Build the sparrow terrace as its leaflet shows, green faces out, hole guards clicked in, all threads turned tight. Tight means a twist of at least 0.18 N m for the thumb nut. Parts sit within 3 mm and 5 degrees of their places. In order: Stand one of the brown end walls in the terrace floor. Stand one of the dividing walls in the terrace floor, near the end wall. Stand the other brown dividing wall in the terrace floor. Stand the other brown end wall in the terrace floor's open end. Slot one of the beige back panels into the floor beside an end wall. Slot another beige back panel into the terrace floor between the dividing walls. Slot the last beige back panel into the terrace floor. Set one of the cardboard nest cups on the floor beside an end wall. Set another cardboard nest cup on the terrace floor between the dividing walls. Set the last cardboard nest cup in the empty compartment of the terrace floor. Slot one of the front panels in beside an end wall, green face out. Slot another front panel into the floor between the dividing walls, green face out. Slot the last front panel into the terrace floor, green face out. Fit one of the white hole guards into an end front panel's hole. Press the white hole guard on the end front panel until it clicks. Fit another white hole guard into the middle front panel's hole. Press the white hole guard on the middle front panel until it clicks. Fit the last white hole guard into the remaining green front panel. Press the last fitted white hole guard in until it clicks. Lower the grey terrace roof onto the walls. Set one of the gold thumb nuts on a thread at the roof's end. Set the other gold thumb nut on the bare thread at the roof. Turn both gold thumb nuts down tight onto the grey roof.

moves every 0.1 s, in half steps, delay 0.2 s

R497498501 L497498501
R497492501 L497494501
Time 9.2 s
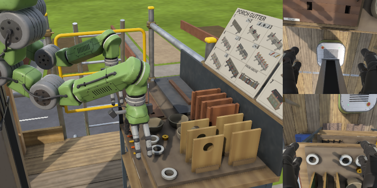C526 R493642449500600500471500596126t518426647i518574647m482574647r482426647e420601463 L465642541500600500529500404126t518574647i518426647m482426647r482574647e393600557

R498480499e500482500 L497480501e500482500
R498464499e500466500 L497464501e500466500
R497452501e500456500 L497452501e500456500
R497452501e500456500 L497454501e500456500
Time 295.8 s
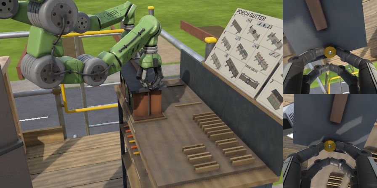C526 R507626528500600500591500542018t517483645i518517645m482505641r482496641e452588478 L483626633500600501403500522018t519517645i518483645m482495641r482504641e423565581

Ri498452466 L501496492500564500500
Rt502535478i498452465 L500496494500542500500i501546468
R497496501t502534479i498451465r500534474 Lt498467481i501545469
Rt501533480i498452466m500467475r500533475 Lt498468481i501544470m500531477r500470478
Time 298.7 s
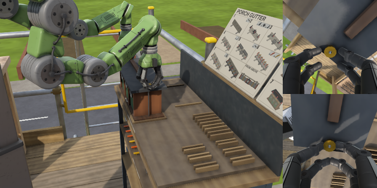C526 R507626529500600500592500540018t518483646i518517646m482505641r482495641e453588478 L478626631500600501444501417035t519525647i518475647m482475647r482525647e419574580

Ri497457472
Ri497457472 Lt500497500i500503500m500503500r500497500
Ri497457472 Lt500492500i500509500m500508500r500492500
Ri497457472 L494498500500502500500t500496499i500506499m500506499r500494499
Ri497457472 L494498500500504500500t500482493i500527489m500526489r500474489
Ri497457472 Lt499500500i500501500m500503500r500497500
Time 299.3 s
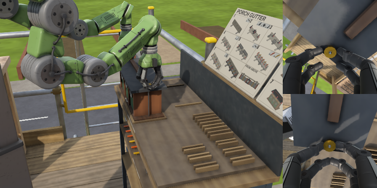C526 R507626528500600500592500540018t518483646i518517646m482505641r482495641e453588478 L478626631500600501444500417026t519521647i518479647m482479647r482521647e420574580

Ri497457472 Lt500502501i500499501m500500502r500500502
Ri497457472 L493496497501502498500t500488496i500518493m500507498r500493498
Ri497457472 L493498497t500470484i500541475m500534478r500466478
Ri497457472 L494498500500502500500t500459472i500554454m500547457r500453457
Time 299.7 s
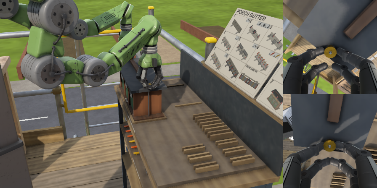C526 R507626528500600500592500540018t518483646i518517646m482505641r482495641e453588478 L478626631500600501442501418024t518521647i518481647m482487645r482513645e420574580

Ri497457472 L494498500t500462475i500551458m500538467r500462467
Ri497457472 Lt500463477i500551461m500538470r500463470
Ri497457472 L490496502500502500500t499465478m500537471r500463471
Ri497457472 Lm500537470r500463470
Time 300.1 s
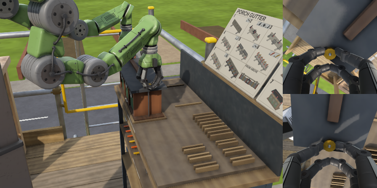C526 R507626528499600500592501540018t518483646i518517646m482505641r482495641e453588478 L479626630500600501441501419015t519515644i518484645m482495641r482504641e420574579

Rt501531482i497457472
Ri497457472 L490496504501506498500t499466479i500548463m500536471r500464471
Ri497457472 L492496508500526500500t499466480i500548464m500536472r500464472
Rt501532482i497457471 L494496508502546501500t499467480i500548465
